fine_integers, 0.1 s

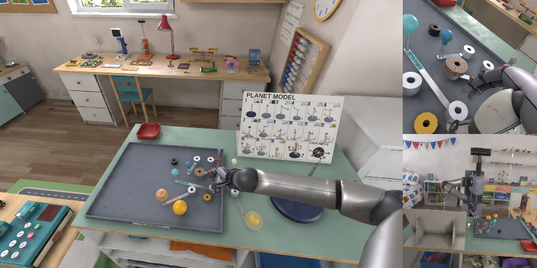R 505 -112 854, 1 37 -93, 100 -4 0, 40, tips 13 13 105, 20 66 106, 6 66 105, -9 34 55. Base. Head -8 41. Camera 134 -14 1438, 75 -10 -66, -14 -99 0
50536,-11192,85402,-20500,-19755,-3969,4008,1252,1296,10461,2011,6576,10564,558,6551,10541,-876,3399,5507,0,0,0,-1391,7137

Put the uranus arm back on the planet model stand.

51207,-11261,83127,-20515,-19758,-3978,4004,1238,1305,10461,2008,6579,10562,549,6641,10537,-874,3375,5443,3,0,1,-1391,7137
